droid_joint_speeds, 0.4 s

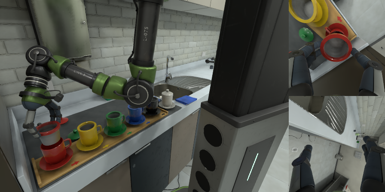R joints 34 -15 132 0 -98 0, 425 -455 253, 70 -48 -52, 43 -30 85, 126, tips 0 -75 146, 12 74 147, -12 74 147. L joints 63 0 114 -42 -107 -106, 188 579 184, 0 0 -100, -88 47 0, 71, tips 0 43 145, 12 -45 146, -12 -45 147. Torso joints 799. Base. Camera -343 418 482, 85 -35 -39, -39 -92 -1

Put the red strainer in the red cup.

[0.00, 0.00, 0.00, 0.00, 0.00, 0.00, 0.00, 0.000, 0.000, 0.000, 0.000, 0.000, 0.000, 0.000, 0.000, 0.000, 0.00, -0.02, -0.12, 0.03, 0.11, 0.10, 0.55, 0.000, 0.000, 0.000, 0.000, 0.000, 0.000, 0.000, 0.000, 0.000, 0.000, 0.000, 0.000, 0.000]
